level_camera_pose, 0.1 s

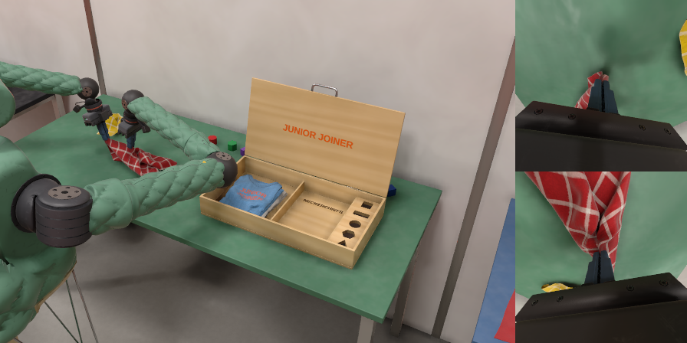R -506 1085 1791, -21 97 11, -49 0 -87, 2. L -622 1087 1855, 21 97 -12, 49 0 87, 2. Base. Camera 1172, 0 56 83, 100 0 0
R373771698479597511451500413002 L345772714521597488549500587002 B500500500

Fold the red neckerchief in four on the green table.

R370775700479597512451500413005 L342775716521597489549500587004
